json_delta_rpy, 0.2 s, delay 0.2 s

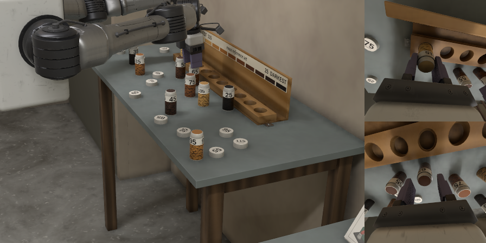R 609 162 907, 11 -1 -99, -9 -100 0, 51. L 696 391 907, 11 -1 -99, -9 -100 0, 34. Base. Camera -304 -1460 1518, 43 80 -41, 88 -47 1

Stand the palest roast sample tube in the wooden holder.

{"right": {"position": {"x": 0.5, "y": 0.3, "z": -5.4}, "grip": 0.32}, "left": {"position": {"x": 0.2, "y": -0.1, "z": -5.0}, "rotation": {"roll": -0.1, "pitch": 0.1, "yaw": 0.0}, "grip": 0.54}}
